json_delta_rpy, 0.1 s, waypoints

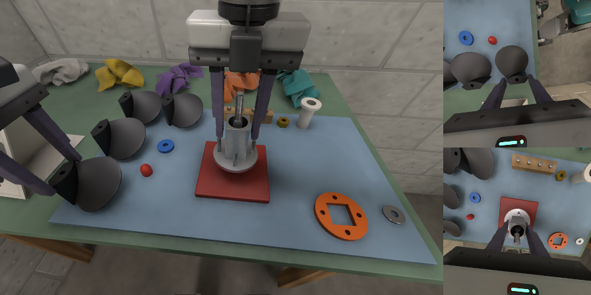R 385 -28 141, 0 0 -100, -10 -100 0, 50. L 333 292 86, 0 0 -100, -100 10 0, 61. Base. Head 0 48. Camera 149 0 355, 67 0 -74, 0 -100 0

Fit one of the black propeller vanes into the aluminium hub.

{"right": {"position": {"x": -0.6, "y": 0.0, "z": 2.9}, "rotation": {"roll": -0.1, "pitch": -0.1, "yaw": 0.0}}, "left": {"position": {"x": 0.0, "y": 0.0, "z": 2.5}, "rotation": {"roll": 0.0, "pitch": 0.1, "yaw": 0.0}, "grip": 0.40}, "base": {"forward": -0.1, "left": 0.0, "turn_left": 0.0}, "head": {"pan": -0.8, "tilt": -0.8}}
